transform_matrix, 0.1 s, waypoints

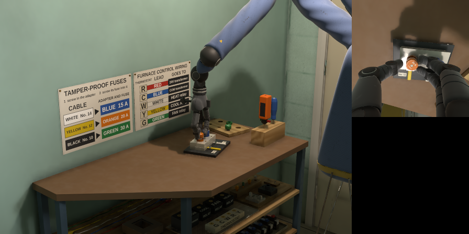R 733 154 83, 0 0 -100, 36 -93 0, 34, tips 0 -29 176, 15 27 178, -15 27 178. Camera -669 1781 808, 66 -69 -29, -73 -69 -1
matrix: 0.933 0.359 -0.004 0.733 0.359 -0.933 -0.002 0.154 -0.005 0.000 -1.000 0.083; gripper: 0.034; thumb: 0.000 -0.029 0.176; index: 0.015 0.027 0.178; middle: -0.015 0.027 0.178

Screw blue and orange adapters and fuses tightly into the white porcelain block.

matrix: 0.935 0.356 -0.005 0.733 0.356 -0.935 -0.001 0.154 -0.005 0.000 -1.000 0.084; gripper: 0.029; thumb: 0.000 -0.025 0.176; index: 0.015 0.022 0.178; middle: -0.015 0.023 0.178
